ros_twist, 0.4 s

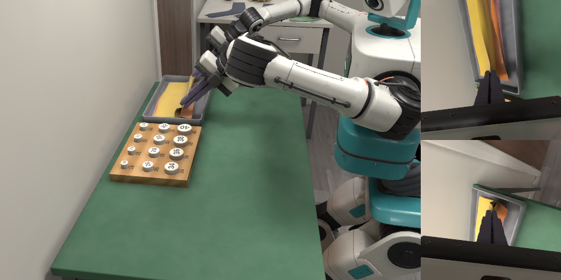R 616 -176 908, 65 20 -73, -72 -13 -68, 2. L 581 27 909, 68 4 -73, -72 -13 -68, 2. Base. Camera 205 1014 1468, 24 -80 -55, -96 -29 0

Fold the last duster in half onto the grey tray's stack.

right_twist: {linear: {x: -0.024, y: -0.004, z: -0.028}, angular: {x: 0.01, y: -0.06, z: 0.00}}
right_gripper: {position: 0.000}
left_twist: {linear: {x: -0.025, y: -0.004, z: -0.029}, angular: {x: 0.01, y: -0.06, z: 0.00}}
left_gripper: {position: 0.002}
cmd_vel: {linear: {x: 0.000, y: 0.000}, angular: {z: 0.000}}
